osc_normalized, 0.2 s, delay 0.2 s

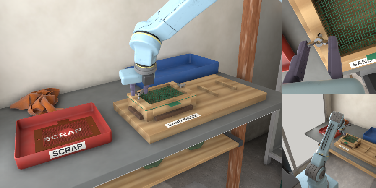R 668 194 917, 36 -8 -93, -21 -98 0, 32. Camera 3 541 1230, 82 -41 -40, -48 -88 -7

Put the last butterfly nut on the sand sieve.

[0.001, 0.002, -0.020, 0.000, 0.000, 0.000, 0.24]
